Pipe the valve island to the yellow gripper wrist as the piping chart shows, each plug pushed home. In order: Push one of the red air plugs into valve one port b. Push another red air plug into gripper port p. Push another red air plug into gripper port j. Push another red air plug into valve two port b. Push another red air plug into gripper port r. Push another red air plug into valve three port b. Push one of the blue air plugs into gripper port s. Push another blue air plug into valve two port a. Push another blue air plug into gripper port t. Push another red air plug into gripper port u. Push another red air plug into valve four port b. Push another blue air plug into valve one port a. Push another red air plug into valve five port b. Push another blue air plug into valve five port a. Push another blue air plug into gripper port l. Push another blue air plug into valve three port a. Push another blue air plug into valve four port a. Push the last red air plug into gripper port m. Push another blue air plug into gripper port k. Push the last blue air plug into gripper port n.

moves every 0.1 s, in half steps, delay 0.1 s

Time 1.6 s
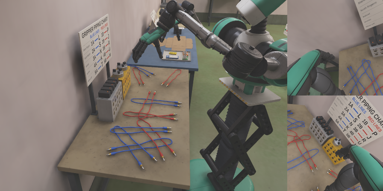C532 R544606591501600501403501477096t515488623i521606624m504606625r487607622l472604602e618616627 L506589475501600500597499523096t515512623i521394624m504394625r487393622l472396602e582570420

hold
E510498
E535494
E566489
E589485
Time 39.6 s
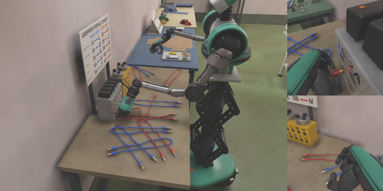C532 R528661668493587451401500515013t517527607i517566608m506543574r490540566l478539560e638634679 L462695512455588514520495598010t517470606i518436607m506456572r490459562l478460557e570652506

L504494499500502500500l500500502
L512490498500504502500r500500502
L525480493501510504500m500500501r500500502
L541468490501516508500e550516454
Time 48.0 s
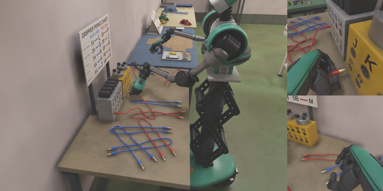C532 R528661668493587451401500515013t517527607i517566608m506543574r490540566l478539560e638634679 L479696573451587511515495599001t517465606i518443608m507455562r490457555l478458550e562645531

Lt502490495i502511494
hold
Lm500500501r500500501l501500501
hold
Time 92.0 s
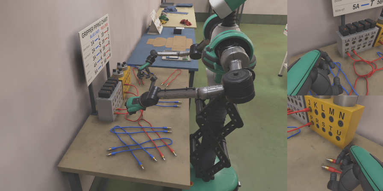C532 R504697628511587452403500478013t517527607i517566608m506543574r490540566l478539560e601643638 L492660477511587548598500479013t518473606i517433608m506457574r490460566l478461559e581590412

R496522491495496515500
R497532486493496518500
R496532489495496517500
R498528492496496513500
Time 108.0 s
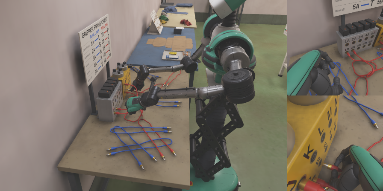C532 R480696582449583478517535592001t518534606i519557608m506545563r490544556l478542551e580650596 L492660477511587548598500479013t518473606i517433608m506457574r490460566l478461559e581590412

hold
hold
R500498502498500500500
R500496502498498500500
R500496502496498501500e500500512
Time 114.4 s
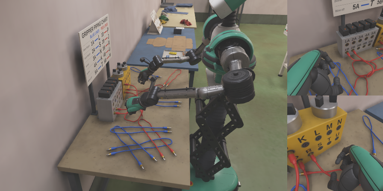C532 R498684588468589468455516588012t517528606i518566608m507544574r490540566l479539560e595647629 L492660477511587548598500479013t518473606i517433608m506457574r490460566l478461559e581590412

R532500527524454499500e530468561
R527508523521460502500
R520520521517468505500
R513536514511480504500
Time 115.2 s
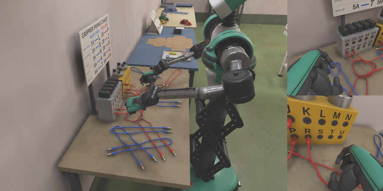C532 R505695595477594475428500569012t517528606i518566608m507544574r490540566l479539560e604643639 L492660477511587548598500479013t518473606i517433608m506457574r490460566l478461559e581590412

R500508500
hold
hold
R500500502i500499500
R497506505t500501500
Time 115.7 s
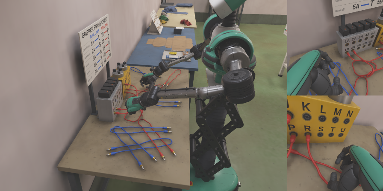C532 R505697595477594475428500569012t517528606i518566608m507544574r490540566l479539560e604643638 L492660477511587548598500479013t518473606i517433608m506457574r490460566l478461559e581590412

R495516507t501506498i501494497m500500499r500500499l500501499
R491526508500498502500t500502500i500498500m499500500r500499500
R488532511t500504499i500496499r500500499l500500499
R490532510t501510496i502490496m500500498r500500498l500500498
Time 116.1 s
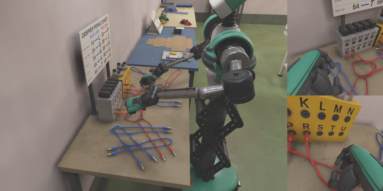C532 R503702596476594475427500568007t518531606i518563607m506543574r490540565l479539559e604644637 L492660477511587548598500479013t518473606i517433608m506457574r490460566l478461559e581590412

R493528507t500499500i500499500m500500501r500500501l500500501e495500497
R499520504t500497502i500503502
R498512502
Ri499503501
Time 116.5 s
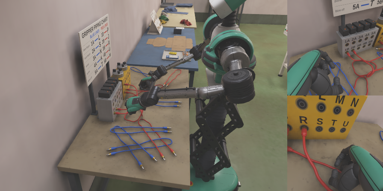C532 R502706597476594475427500568005t518532606i518561607m506543574r490540566l478539560e603644637 L492660477511587548598500479013t518473606i517433608m506457574r490460566l478461559e581590412

hold
hold
Rt500502501i500498500
Rt500504501i501495501
hold
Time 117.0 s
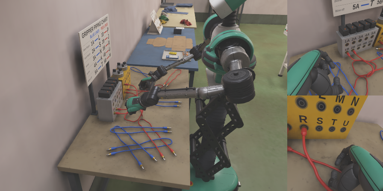C532 R502706597476594475427500568004t518533606i518561608m506543575r490540566l478539560e603644637 L492660477511587548598500479013t518473606i517433608m506457574r490460566l478461559e581590412

R500506500500500500500i500495500
Rt499502500i500495500
Ri500495500
R502504502i501495500
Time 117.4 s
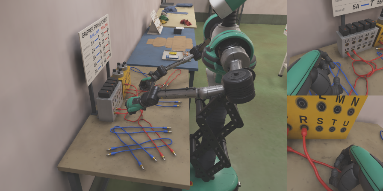C532 R502706597476594475427499568000t518537606i519555608m506543574r490540566l478539560e603644636 L492660477511587548598500479013t518473606i517433608m506457574r490460566l478461559e581590412

Rt500502500i501495499
Rt500503500i501495499
Rt499504500i500495499
R502506500t500504498i501496497m500500499r500500499l500500499
Rt501513492i503488491m500500497r500500497l500500498
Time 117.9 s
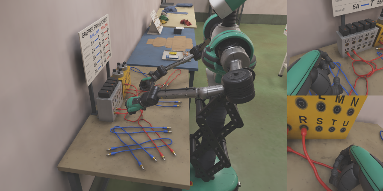C532 R502706597475594475427499568000t518537607i519553609m506543574r490540566l478539560e603644637 L492660477511587548598500479013t518473606i517433608m506457574r490460566l478461559e581590412

Rt502520486i504481485l501500497
Rt503522485i505479484m500500497r500500497
Rm500500497r500500497l501501497
Rm500500497r500500497
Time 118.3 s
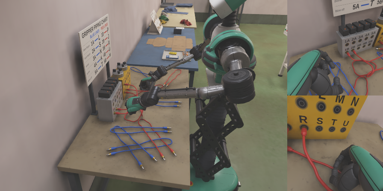C532 R502706597475594475427499568000t518538606i519552608m506544571r490540562l479540557e603644636 L492660477511587548598500479013t518473606i517433608m506457574r490460566l478461559e581590412

Rm500500497r500500497l500500498
Rm500500497r500500497l500500498
Rm500500497l500500498
Rm500500497r500501497l500501498
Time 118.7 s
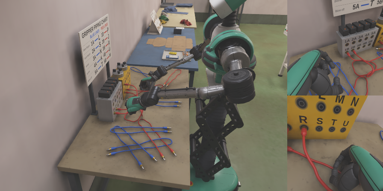C532 R502706597475594475427499568000t518538606i519552608m506544567r490540559l479540554e603644637 L492660477511587548598500479013t518473606i517433608m506457574r490460566l478461559e581590412

Rm500500497l500501498
Rl500501498
Rm500501498r499501499
hold
Rm500501499r500502499
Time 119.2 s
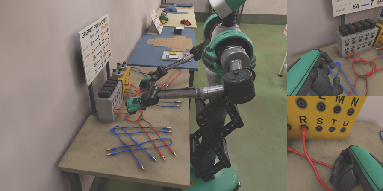C532 R502706597475594475427499568000t518538606i519552608m506545563r490542556l478541551e603644637 L492660477511587548598500479013t518473606i517433608m506457574r490460566l478461559e581590412

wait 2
R502498500
R502488500
R500478500t503522484i505479483r499501500
R500474500t502519487i504482486r499501499l500501499
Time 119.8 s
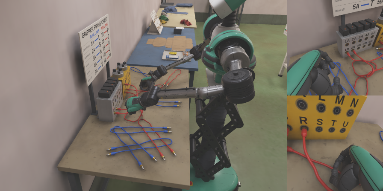C532 R502703597476594475427499568000t518538607i519552609m506545563r490543556l478541551e603644637 L492660477511587548598500479013t518473606i517433608m506457574r490460566l478461559e581590412

R502482500t501515491i503486490m500501499
Rt501512493i503489492
Ri502489492
hold
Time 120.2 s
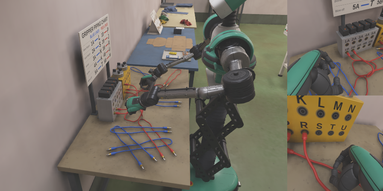C532 R502702597476594475427499568000t518537607i519552609m506546562r490543555l478542550e604643638 L492660477511587548598500479013t518473606i517433608m506457574r490460566l478461559e581590412

hold
Rm500499501
hold
R500498502l500500501
R500496508500496500500
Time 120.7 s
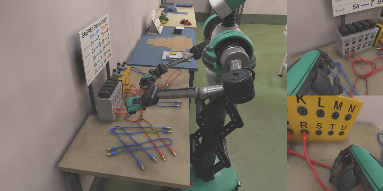C532 R502702597476594475427500568000t518537607i520552609m506545563r490543555l478542550e604643638 L492660477511587548598500479013t518473606i517433608m506457574r490460566l478461559e581590412

R500494520500490500500
R500492543500482500500
R504492562498472500500
R505494580498464500500t501513492i502487491e518436562
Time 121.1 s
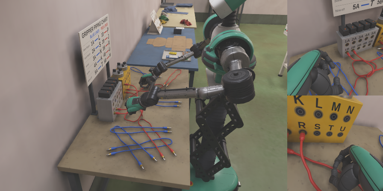C532 R502701605480594472419500558000t518537607i520552609m506545563r490543555l477542551e606638645 L492660477511587548598500479013t518473606i517433608m506457574r490460566l478461559e581590412

R505494591500458500500t501516490i502485489e514426561
R504494595500456500500t501518489i503484488e506424554
R504496593498456500500t502520487i504482486
R504498583498462500500t502522485i504480484
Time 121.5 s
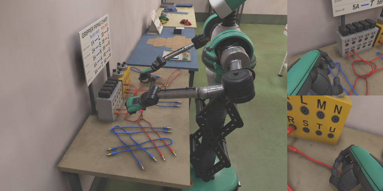C532 R504701624490594466405501530000t518538607i519552609m506545563r489543555l477542551e607623656 L492660477511587548598500479013t518473606i517433608m506457574r490460566l478461559e581590412

R502500573500470502500t503523484i505479483
R502510555500478502500t503522484i505480483
R501522535500484502500t502520486i504481485
R501524514t502518488i504483487
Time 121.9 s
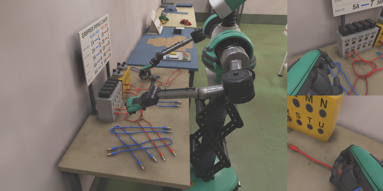C532 R504702635495594465401500515000t518538607i519552609m506545563r490543555l477542551e605618657 L492660477511587548598500479013t518473606i517433608m506457574r490460566l478461559e581590412

R501520504t501515490i503485489m500501499l500500499
R500512502t501511493i502490492m500500501r500499501l501499501
Rt500501497i500502497m500498504r500498504l502497503
Rt499492500i498512499m500498510r501496507l501498505
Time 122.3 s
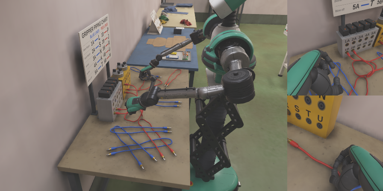C532 R504706636495594465401500513000t518538607i519552609m506545563r490543556l478542551e604620656 L492660477511587548598500479013t518473606i517433608m506457574r490460566l478461559e581590412

Rt499488501i498514499m500499509r500498506l501498507
Rt499488502i498513500m500500507
Rt499495500i499505500m500500502r500500502l501499504
Rm500500502r500500502l500500502
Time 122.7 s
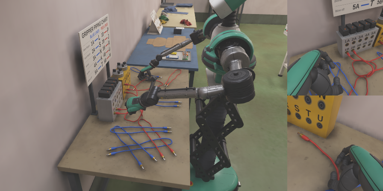C532 R504706636495594465401500513014t518527607i517568607m506543573r490540563l479539559e604620656 L492660477511587548598500479013t518473606i517433608m506457574r490460566l478461559e581590412

Rr500500502
Rt500500499i500499500r500500502
hold
R502498500
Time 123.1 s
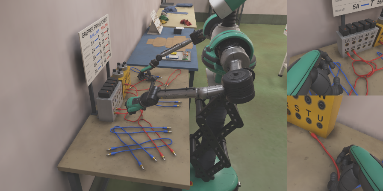C532 R504706636495594465401500513013t517527606i517567608m506543574r490540565l478539560e604620656 L492660477511587548598500479013t518473606i517433608m506457574r490460566l478461559e581590412

R502496500
R500488498
R500476498
R500460500
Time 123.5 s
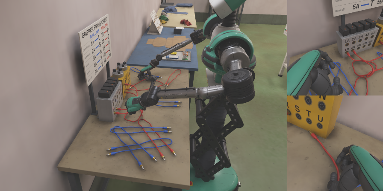C532 R505704636495594465401500513013t517527606i517567608m506543574r490540566l478539560e605619657 L492660477511587548598500479013t518473606i517433608m506457574r490460566l478461559e581590412

R500446502t500500501
R500438500
R500436500
R502440500t500501500
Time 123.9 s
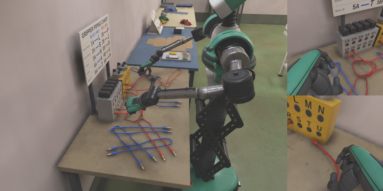C532 R505693636495594466401499513013t517527607i517567608m506543574r490540566l478539560e608613660 L492660477511587548598500479013t518473606i517433608m506457574r490460566l478461559e581590412

R502442498e506470511
R500454498
R500468500
R500484500
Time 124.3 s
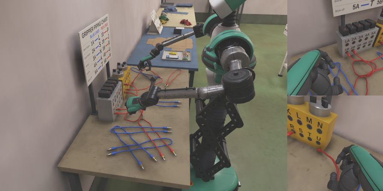C532 R505682636495594466401499513013t517527607i517567608m506543574r490540566l478539560e610608662 L492660477511587548598500479013t518473606i517433608m506457574r490460566l478461559e581590412

hold
hold
hold
Rt499500499
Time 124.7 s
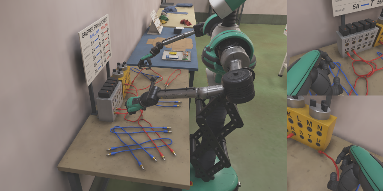C532 R504681636495594465401499513013t518527607i517567608m506543574r490540566l478539560e610608662 L492660477511587548598500479013t518473606i517433608m506457574r490460566l478461559e581590412

hold
R503502506
R505508515
R510516529
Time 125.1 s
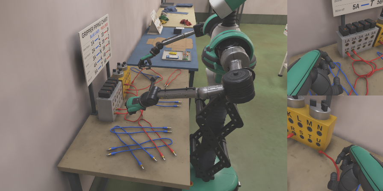C532 R505682637495594465401500513013t517527606i517567608m506543574r490540566l478539560e610608662 L492660477511587548598500479013t518473606i517433608m506457574r490460566l478461559e581590412

R513522538500502500500
R517526546
R517528548500502500500
R517528548502502500500
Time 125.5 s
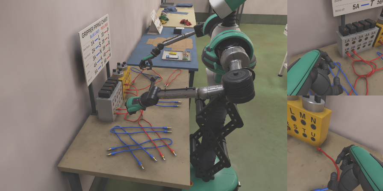C532 R508686645495594465401500514013t517527606i517567608m506543574r490540566l478539560e612608662 L492660477511587548598500479013t518473606i517433608m506457574r490460566l478461559e581590412

R517528548502504500500
R517528544500510500500t501500500
R513528536500518500500
R512528528502528500500
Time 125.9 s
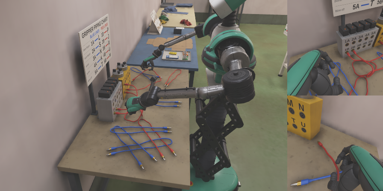C532 R511693655493594466402500519013t518527606i517567608m506543574r490540566l478539560e613609662 L492660477511587548598500479013t518473606i517433608m506457574r490460566l478461559e581590412

R510528520502536500500t499499500i500501500
R507524517500540500500t498492501i499507500
R507524515500540500500t497487502i499513500
R504520511500534500500t497487501i499512500
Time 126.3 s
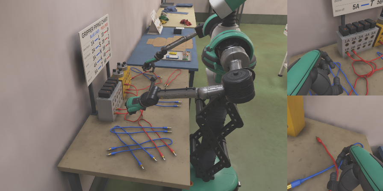C532 R513698659485594469410500544019t517523607i517571608m506543574r490540566l478539560e614610662 L492660477511587548598500479013t518473606i517433608m506457574r490460566l478461559e581590412

R502514508500524500500t499495500i499505500
R501508506500518500500t501500499
R502504500500516500500t501502499i500498500
R502502498500520500500
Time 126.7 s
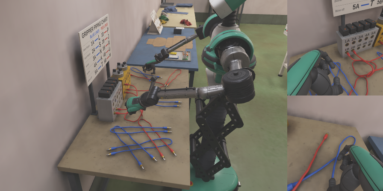C532 R513701661480594472419500559031t516515607i516579608m506543574r490540566l478539560e615612661 L492660477511587548598500479013t518473606i517433608m506457574r490460566l478461559e581590412

R499500496500526500500t500501500
R499502496500532500500
R501502496500534500500
R501502496500532500500
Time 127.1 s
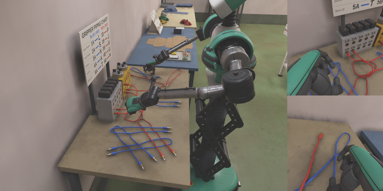C532 R513701660474594477435500576029t516516607i516578608m506543574r490540566l478539560e616616660 L492660477511587548598500479013t518473606i517433608m506457574r490460566l478461559e581590412

R499500496500530500500
R497492493500524502500
R496482489500514502500
R493474485498502502500
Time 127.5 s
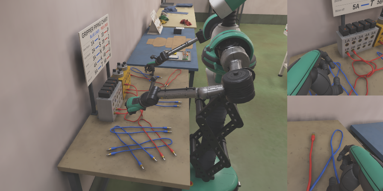C532 R512700659470594482449500586029t516516607i516578608m506543574r490540566l478539560e616618659 L492660477511587548598500479013t518473606i517433608m506457574r490460566l478461559e581590412

R491468483498494502500
R489464484498492502500e500478510
R489466484496492503500
R491472487496492503500
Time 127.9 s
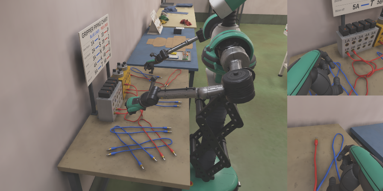C532 R510693655469593480445500583029t516516607i516578608m506543574r490540566l478539560e616615660 L492660477511587548598500479013t518473606i517433608m506457574r490460566l478461559e581590412

R494478491498494502500
R497486494
hold
hold
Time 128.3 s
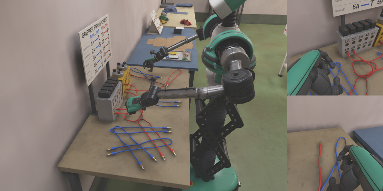C532 R509690654468592478443500582029t516516607i516578608m506543574r490540566l478539560e616614661 L492660477511587548598500479013t518473606i517433608m506457574r490460566l478461559e581590412

hold
R498490500t501505499i501496500
R498480498500504502500t501506499i501490500
R491474496498516502500i501490500
R485476495498530502500i500495500
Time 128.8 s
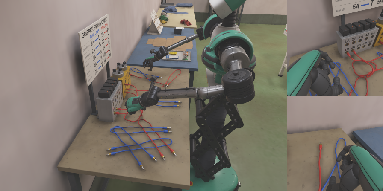C532 R509687654467592479445499583021t517521606i517571608m506543574r490540566l478539560e616613661 L492660477511587548598500479013t518473606i517433608m506457574r490460566l478461559e581590412

R476484492497542505500i500497500
R471494489497550505500t500501500
R468502490499556504500t500503500
R468502490499558506500t500504500
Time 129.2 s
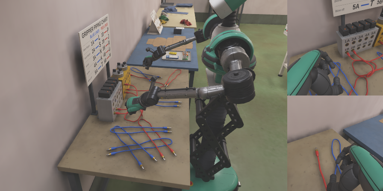C532 R503684652459591489474500597017t517523606i517567608m506543574r490540566l478539560e608624655 L492660477511587548598500479013t518473606i517433608m506457574r490460566l478461559e581590412

R467502488499556506500t500501500i500498499e431550450
R467502488501556506500t500505498i501494497m500500498r500501499l501500498e426540445
R467502488503556506500t501500500i500499500m500501500r500500501l501500500
R469504490501554506500t501504499i501497499m500500499r500500499l500500499
